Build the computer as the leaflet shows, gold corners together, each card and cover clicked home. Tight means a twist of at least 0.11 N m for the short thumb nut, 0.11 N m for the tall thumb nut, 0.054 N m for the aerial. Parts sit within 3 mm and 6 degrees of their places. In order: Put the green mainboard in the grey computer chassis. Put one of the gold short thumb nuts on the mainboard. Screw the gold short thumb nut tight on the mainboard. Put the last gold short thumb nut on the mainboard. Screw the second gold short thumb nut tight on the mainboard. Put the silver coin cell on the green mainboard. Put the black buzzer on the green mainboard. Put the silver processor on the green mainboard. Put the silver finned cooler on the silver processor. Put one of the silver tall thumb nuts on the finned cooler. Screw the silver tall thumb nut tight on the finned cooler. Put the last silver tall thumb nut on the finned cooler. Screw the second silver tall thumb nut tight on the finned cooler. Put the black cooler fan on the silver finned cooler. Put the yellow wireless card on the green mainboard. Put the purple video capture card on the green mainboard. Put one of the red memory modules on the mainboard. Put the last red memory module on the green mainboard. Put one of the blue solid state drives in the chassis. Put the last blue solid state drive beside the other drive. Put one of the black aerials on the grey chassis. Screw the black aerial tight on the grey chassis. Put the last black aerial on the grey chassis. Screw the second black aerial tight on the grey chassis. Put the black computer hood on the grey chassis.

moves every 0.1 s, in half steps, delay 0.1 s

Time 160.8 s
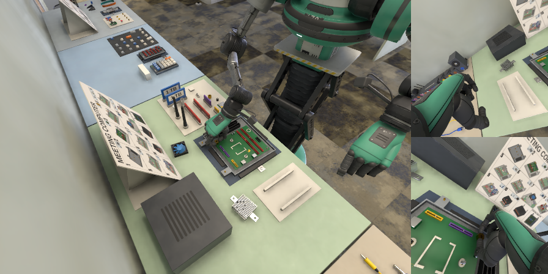C552 R502668380499600498410498456004t513533607i519560609m507545563r490543556l478542550e525621479 L585618323500600500573500568024t517480607i516426608m506456574r490460566l479461559e679597365

R500500500502526499500
R500500500500518500500
Rt510521487
hold
hold
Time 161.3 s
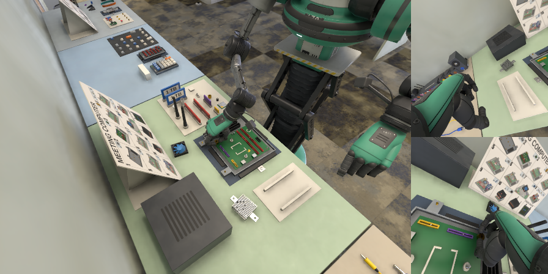C552 R503668380499600498405499470004t514533607i519560609m507545563r490543556l478542550e528621475 L585618322500600500573500568024t517480607i516426608m506456574r490460566l479461559e679597365

Rt505511495i501489494
Rt499500500i500499500
Rt500499500i500501500
Rt500498500i500502500
Rt500497501i500503500
Rt500496501i500503500
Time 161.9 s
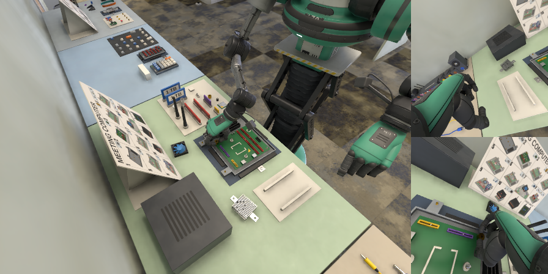C552 R503668380499600498405499470006t514531607i519561609m507545563r490543556l478542550e528621474 L585618322500600500573500568024t517480607i516426608m506456574r490460566l479461559e679597365

Rt501494500i499507499m500499504r500499504l500499503
Rt502497499m500498507
Rt503498499i499504499m500499508r500498507l501498506
Ri499501499m499500506l500499503
R500498500m499501504r500500503
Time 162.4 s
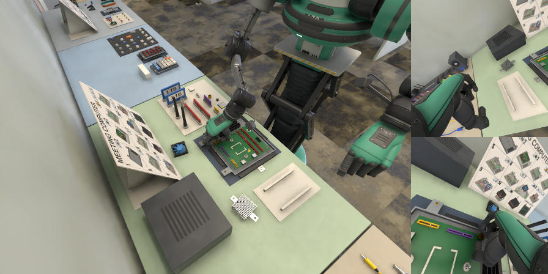C552 R503668380499600498405499470014t516526607i518568608m507543570r490541561l478540555e528621475 L585618322500600500573500568024t517480607i516426608m506456574r490460566l479461559e679597365

Rt501500500i500499500m500500503r500500502l500500502
Rm500500502r500500502
hold
Rr500500502l501500502
R500488500r500499501
R500470500e488494499
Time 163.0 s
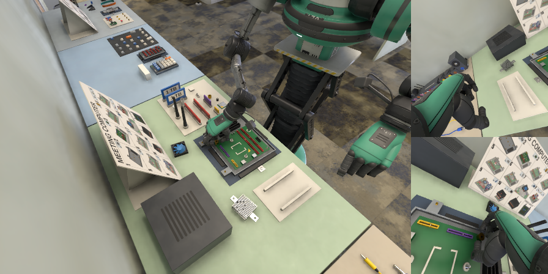C552 R503667380499600498405499470014t517526607i517567608m506543574r490541566l479540559e528621474 L585618322500600500573500568024t517480607i516426608m506456574r490460566l479461559e679597365

R498456501l500499501
R498452501
R500462500
hold
hold
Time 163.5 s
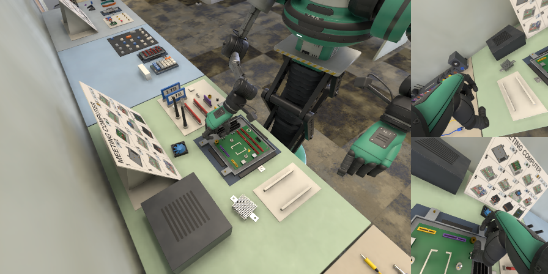C552 R502658380499600498405499470014t517526607i517567608m506543574r490540566l478539560e526620474 L585618322500600500573500568024t517480607i516426608m506456574r490460566l479461559e679597365

R500500500
hold
Rt500500501i499501502
Rt501494508i498509510
Rt500481517i497523517
Rt500469516i499530513
Rt500469508i500524505
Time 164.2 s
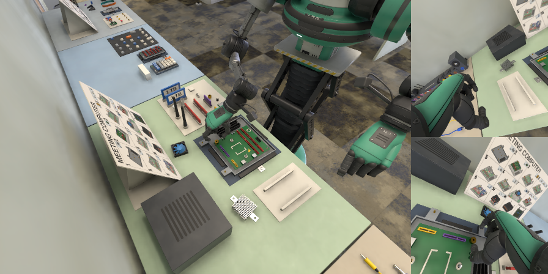C552 R502658380499600498405499470035t518514620i514585623m506543574r490540566l478539560e526620474 L585618322500600500573500568024t517480607i516426608m506456574r490460566l479461559e679597365

Rt498481500i501515499
Rt498492498
Rt498497499
hold
R500486500t499506501i500495501
R500466500t500512501i500489501
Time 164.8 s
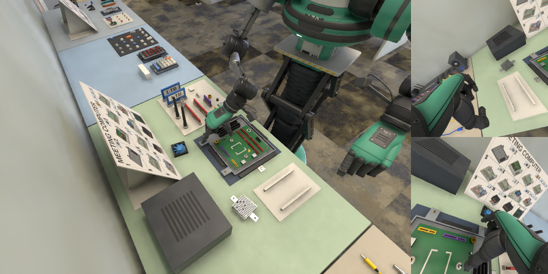C552 R502658380499600498405499470071t515488623i515604624m506543574r490540566l478539560e526620474 L585618322500600500573500568024t517480607i516426608m506456574r490460566l479461559e679597365

R500440500t500511501i500488501
R499422503t500512500i500492499
R497414508t500512500i500492499e479484488
R498416519t500512500i500490500e478484495
R497428528502496499500t500512500i500488500e479488507
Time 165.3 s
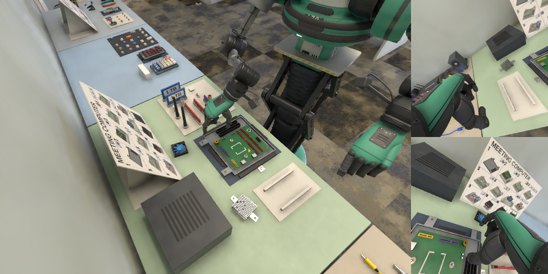C552 R502642380499600498405498470045t515505624i515588625m506543574r490540566l478539560e523618472 L585618322500600500573500568024t517480607i516426608m506456574r490460566l479461559e679598365

R495448533502488499500t500511500i500488500e480492523
R494466536502478499500t500509500i500488500
R495476537500470500500t500509500i500495500
R496482539500464500500t500502500i500495500
R496486544500464500500t500503500
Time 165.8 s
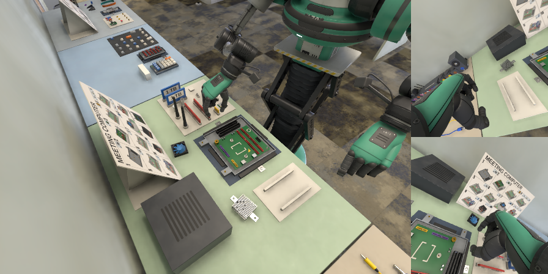C552 R502629389499600498410499457021t515521625i515571626m506543574r490540566l478539560e517616479 L585618322500600500573500568024t517480607i516426608m506456574r490460566l479461559e679598365

R495490546502464499500t500503499i500495499
R495494551502464499500t501515496i502485496m500500498r500501498l500501498
R495498555500464500500t500503499i500497499m500501500r500501500l501500500
R494500558500462500500t501509498i501491498m500500498r500500499l501500498
R494500558500462500500t499494502i498508502m500500501r500500501l500500501
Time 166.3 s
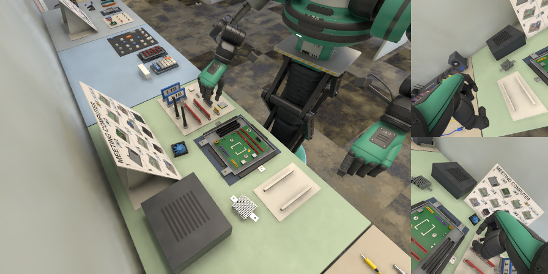C552 R500627401500600499429499430005t516532622i517560623m506543573r490540565l479539559e513613498 L585618322500600500573500568024t517480607i516426608m506456574r490460566l479461559e679598365

R494500558500464500500
R494500558502464499500l500500501
R494500558502464499500
R494500558502464499500i500501500
R494500558500464500500t500499500
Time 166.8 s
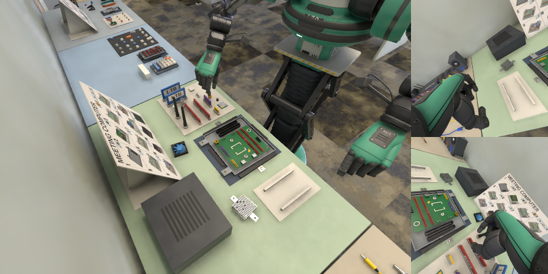C552 R499627416500600499456499410014t515526624i515568625m506544574r490540566l479539560e511603521 L585618322500600500573500568024t517480607i516426608m506456574r490460566l479461559e679598365

R494500558500464500500e499418575
R494500560502464499500
R495500557502464499500
R496502553502464499500
R495506551500462500500
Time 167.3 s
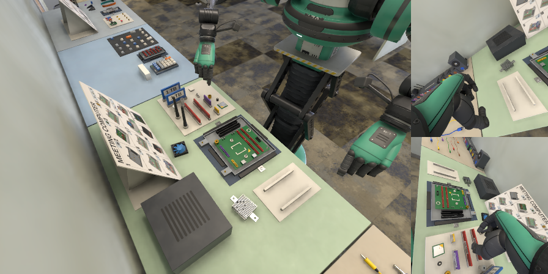C552 R497627432499600499487499401015t515525624i515568625m506544574r490540566l479539560e512582539 L585618322500600500573500568024t517480607i516426608m506456574r490460566l479461559e679597365

R494510549500462500500
R495514546502464499500
R497518541502464499500
R497526537500468500500
R496536535501478502500
